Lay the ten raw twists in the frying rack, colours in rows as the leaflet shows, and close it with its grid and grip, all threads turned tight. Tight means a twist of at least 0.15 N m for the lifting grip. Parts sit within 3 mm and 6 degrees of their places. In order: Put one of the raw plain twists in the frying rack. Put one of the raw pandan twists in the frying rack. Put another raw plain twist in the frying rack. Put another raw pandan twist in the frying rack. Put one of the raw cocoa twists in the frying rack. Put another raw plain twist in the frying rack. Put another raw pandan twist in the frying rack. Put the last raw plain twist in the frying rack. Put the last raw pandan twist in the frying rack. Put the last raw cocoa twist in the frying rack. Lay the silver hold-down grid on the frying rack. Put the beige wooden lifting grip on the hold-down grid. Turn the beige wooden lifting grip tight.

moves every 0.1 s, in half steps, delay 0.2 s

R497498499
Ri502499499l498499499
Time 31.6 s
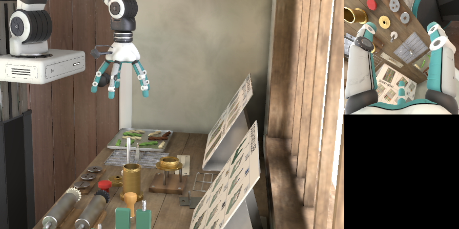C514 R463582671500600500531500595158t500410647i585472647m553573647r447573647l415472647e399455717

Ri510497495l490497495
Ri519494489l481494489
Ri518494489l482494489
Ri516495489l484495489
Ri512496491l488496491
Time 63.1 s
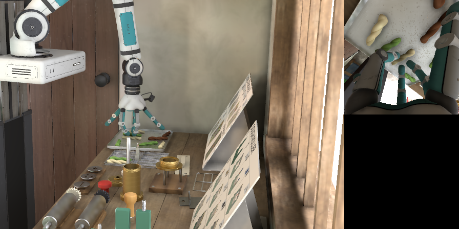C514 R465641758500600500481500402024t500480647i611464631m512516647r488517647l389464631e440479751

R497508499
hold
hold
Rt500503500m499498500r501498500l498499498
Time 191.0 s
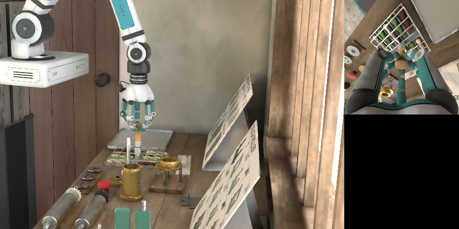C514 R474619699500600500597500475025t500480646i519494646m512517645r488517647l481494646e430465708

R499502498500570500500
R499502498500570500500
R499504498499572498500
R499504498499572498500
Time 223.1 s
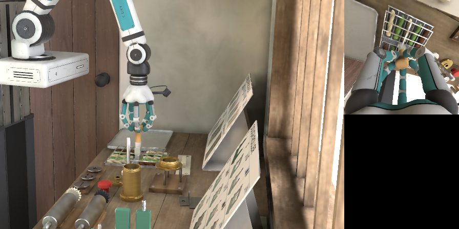C514 R474620699500600500434500425032t500476646i522489646m518518646r489522645l478496646e431465707

R497494499t500499500m499502501r497500501l498498501
R497480499i501501500
R497464499l501499500
R497442499r500499500
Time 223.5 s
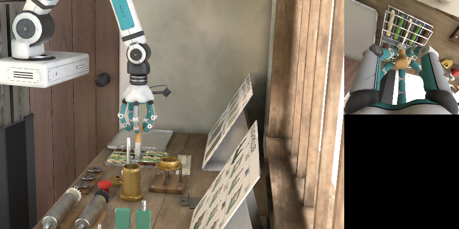C514 R474619699500600500434500425045t500470646i528490646m518524647r482525646l471491646e431465707

R497424499
R497410499
R496408498
R496422498
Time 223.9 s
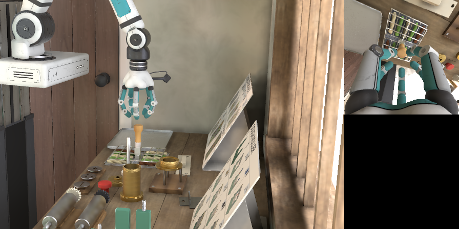C514 R474605699500600500434500425044t500470646i529491646m518524647r482524646l472491646e420459710

R499444498
R501470497
hold
hold
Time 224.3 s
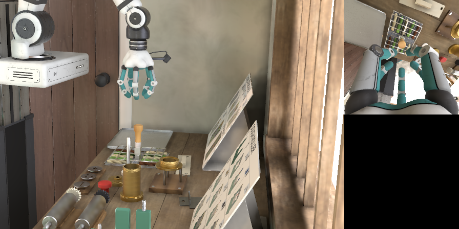C514 R473590699501600500434500425044t500470646i529491646m518524647r482524646l472490646e405454713

R497500499
hold
hold
hold
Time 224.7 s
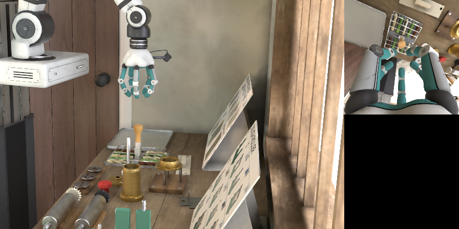C514 R474590699500600500434500425044t500470646i529491646m518524647r482524646l472490646e405453713

hold
hold
hold
hold
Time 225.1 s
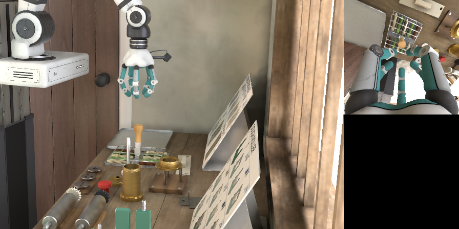C514 R474590699500600500434500425044t500470646i529491646m518524647r482524646l472490646e405453713

hold
hold
hold
hold
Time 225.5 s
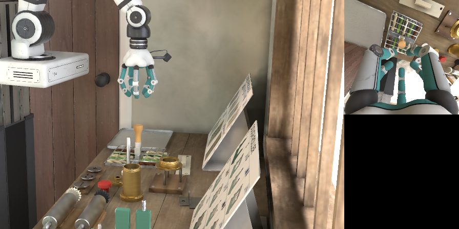C514 R474590699500600500434500425044t500470646i529491646m518524647r482524646l472490646e405453713

done
